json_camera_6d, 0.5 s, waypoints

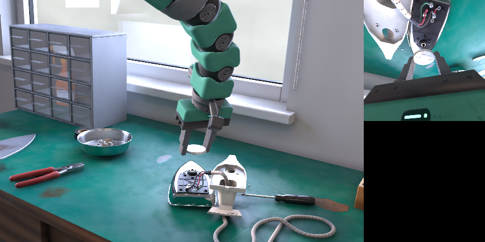R 30 59 937, -18 79 58, -92 8 -39, 48. Camera 434, 5 -95 -29
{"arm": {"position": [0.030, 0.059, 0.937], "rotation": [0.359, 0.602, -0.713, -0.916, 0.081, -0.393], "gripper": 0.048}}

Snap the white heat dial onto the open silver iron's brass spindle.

{"arm": {"position": [0.028, 0.068, 0.941], "rotation": [0.386, 0.597, -0.703, -0.904, 0.092, -0.418], "gripper": 0.036}}
